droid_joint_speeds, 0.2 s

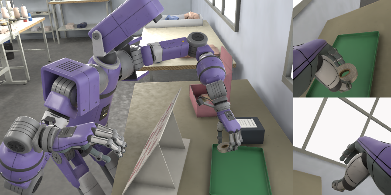R joints 19 43 63 127 97 -72 -7, 390 -381 1151, 62 39 -68, 70 12 71, 52, tips 15 13 125, 21 80 125, 4 80 126, -13 81 122. L joints 127 53 -121 110 66 -32 41, 520 142 889, -4 -7 -100, -86 52 0, 43, tips 15 -17 125, 21 -75 126, 4 -75 125, -12 -68 122. Torso joints 415. Base. Camera 788 -844 1579, -48 76 -43, 86 51 -5

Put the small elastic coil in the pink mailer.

[0.00, 0.00, 0.00, 0.00, 0.00, 0.00, 0.00, 0.45, 0.000, 0.000, 0.000, 0.000, 0.000, 0.000, 0.000, 0.000, 0.000, 0.000, 0.000, 0.000, 0.08, 0.08, 0.03, 0.08, 0.07, -0.09, 0.03, 0.70, 0.000, 0.000, 0.000, 0.000, 0.000, 0.000, 0.000, 0.000, 0.000, 0.000, 0.000, 0.000, 0.000, 0.000, 0.000, 0.00]
